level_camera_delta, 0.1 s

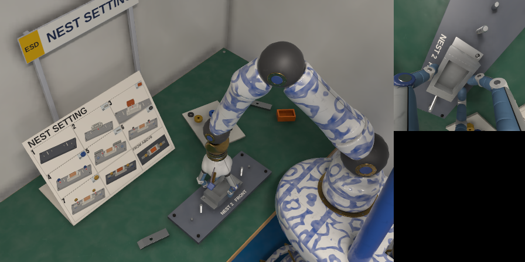R 59 1168 809, 4 100 -2, -74 4 67, 47, tips 0 -51 147, 13 17 142, -17 16 142. Base. Camera 1214, 0 75 66, 100 0 0

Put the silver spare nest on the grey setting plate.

R500501500500500500485t500537490i497475492m501479494 B500500500
